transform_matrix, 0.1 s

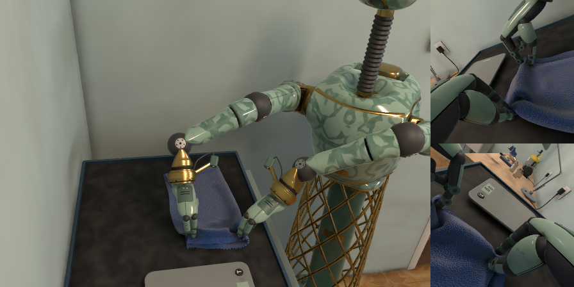R 553 -189 31, -3 11 -99, 79 61 5, 1, tips 13 27 105, 14 45 106, 5 38 53. L 476 -97 28, 8 -32 -94, -99 9 -11, 0, tips 13 -37 105, 13 -52 105, 6 -38 53. Camera 1099 211 708, -71 -46 -54, -57 82 5
right matrix: -0.614 0.789 -0.030 0.553 0.782 0.612 0.114 -0.189 0.108 0.047 -0.993 0.031; gripper: 0.001; thumb: 0.013 0.027 0.105; index: 0.014 0.045 0.106; middle: 0.005 0.038 0.053
left matrix: -0.125 -0.989 0.077 0.476 -0.943 0.094 -0.318 -0.097 0.308 -0.112 -0.945 0.028; gripper: 0.000; thumb: 0.013 -0.037 0.105; index: 0.013 -0.052 0.105; middle: 0.006 -0.038 0.053

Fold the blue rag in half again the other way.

right matrix: -0.614 0.789 -0.028 0.549 0.782 0.612 0.115 -0.190 0.108 0.049 -0.993 0.046; gripper: 0.000; thumb: 0.015 0.047 0.098; index: 0.017 0.027 0.098; middle: 0.005 0.038 0.052
left matrix: -0.126 -0.989 0.079 0.472 -0.943 0.095 -0.319 -0.098 0.308 -0.115 -0.944 0.043; thumb: 0.013 -0.044 0.102; index: 0.014 -0.044 0.102
